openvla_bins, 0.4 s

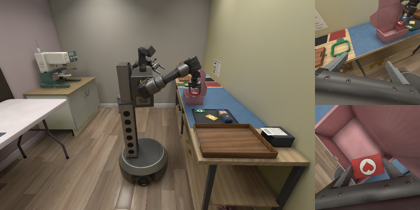R 359 -122 1415, 15 75 64, 89 18 -43, 84. L 53 -412 1777, 83 56 -5, -47 64 -61, 110. Base. Camera 615, -2 -91 -42

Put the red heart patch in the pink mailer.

131 102 185 125 76 104 188 128 128 128 128 128 128 255 128 128 128
